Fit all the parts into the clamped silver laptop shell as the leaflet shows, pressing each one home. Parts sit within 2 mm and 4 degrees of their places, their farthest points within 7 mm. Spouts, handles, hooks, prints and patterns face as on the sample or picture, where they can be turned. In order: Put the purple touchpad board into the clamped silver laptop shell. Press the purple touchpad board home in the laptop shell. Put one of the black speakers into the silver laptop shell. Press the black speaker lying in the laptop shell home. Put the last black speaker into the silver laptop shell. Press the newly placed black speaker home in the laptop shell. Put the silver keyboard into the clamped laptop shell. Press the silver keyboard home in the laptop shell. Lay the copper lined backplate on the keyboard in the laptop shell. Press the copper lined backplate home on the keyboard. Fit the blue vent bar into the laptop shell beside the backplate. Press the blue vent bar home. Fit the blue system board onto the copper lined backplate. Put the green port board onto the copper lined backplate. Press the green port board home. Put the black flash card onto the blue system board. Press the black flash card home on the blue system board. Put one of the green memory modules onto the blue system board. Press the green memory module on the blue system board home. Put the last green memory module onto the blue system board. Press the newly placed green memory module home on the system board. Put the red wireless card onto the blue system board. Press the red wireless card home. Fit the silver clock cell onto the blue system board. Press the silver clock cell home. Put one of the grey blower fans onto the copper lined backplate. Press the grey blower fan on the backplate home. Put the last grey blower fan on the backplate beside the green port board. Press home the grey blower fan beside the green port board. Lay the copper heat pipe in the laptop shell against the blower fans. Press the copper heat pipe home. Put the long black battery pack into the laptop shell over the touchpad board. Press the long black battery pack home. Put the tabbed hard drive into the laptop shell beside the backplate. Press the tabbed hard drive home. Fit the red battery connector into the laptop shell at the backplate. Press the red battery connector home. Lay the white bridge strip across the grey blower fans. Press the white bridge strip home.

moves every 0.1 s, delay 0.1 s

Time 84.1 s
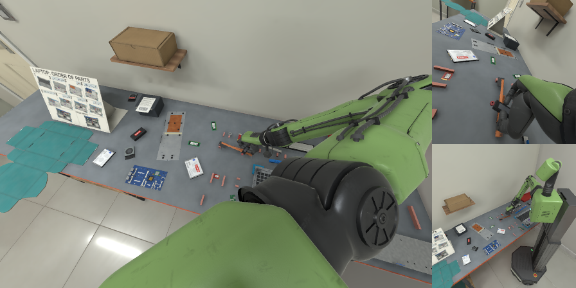C559 R534658337498600495424502565007t518531607i518561608m506545564r490542558e601555309

B547497427
Rt500503497i500496499r500501499 B543497433
B537498442
B530498452
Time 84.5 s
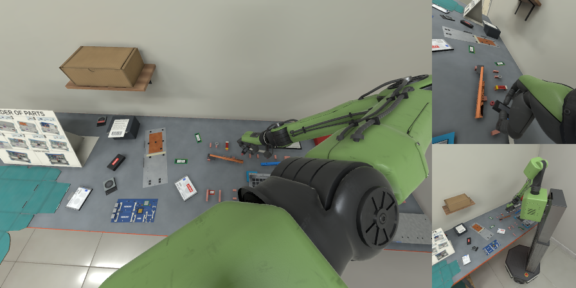C559 R534658336498600495424502565006t518532606i518561609m506545564r490543557e601555308

B522499466
B514499479
B506499491
R499499500 B499499491
